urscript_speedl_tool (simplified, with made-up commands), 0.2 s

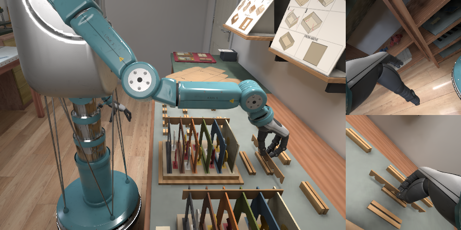R 315 419 540, 0 100 0, 100 0 5, 1, tips 15 37 124, 21 53 125, 4 54 125. L -298 736 1213, -1 100 0, -97 -1 -23, 96, tips 15 12 123, 21 -106 124, 4 -106 125. Base. Camera 1317, 3 49 87, 100 -5 0

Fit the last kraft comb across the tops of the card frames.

right: speedl(in_tool([-0.001, 0.004, -0.039, 0.00, 0.00, 0.00]), a=5)
right: rq_move(255)
right: set_thumb([0.000, 0.000, 0.000])
right: set_index([0.000, 0.000, 0.000])
right: set_middle([0.000, 0.000, 0.000])
left: speedl(in_tool([0.000, 0.000, 0.000, 0.00, 0.00, 0.00]), a=5)
left: rq_move(0)
left: set_thumb([0.000, 0.000, 0.000])
left: set_index([0.000, 0.000, 0.000])
left: set_middle([0.000, 0.000, 0.000])
set_base([0.000, 0.000, 0.00])
